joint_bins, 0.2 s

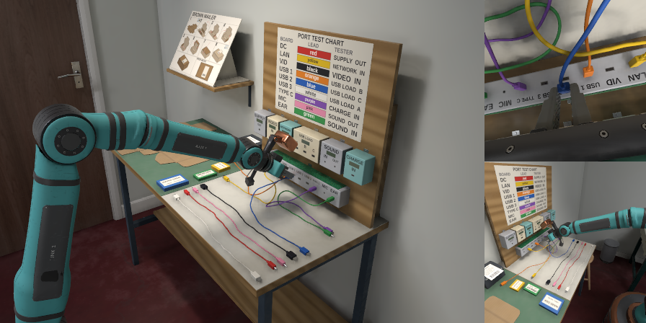R joints 6 11 103 5 11 -6, 919 -89 112, 81 -7 -59, 9 100 0, 16. Base. Camera -30 -951 781, 58 68 -44, 76 -65 -1

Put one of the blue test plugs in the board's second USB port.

128 128 128 128 128 128 0 128 128 128
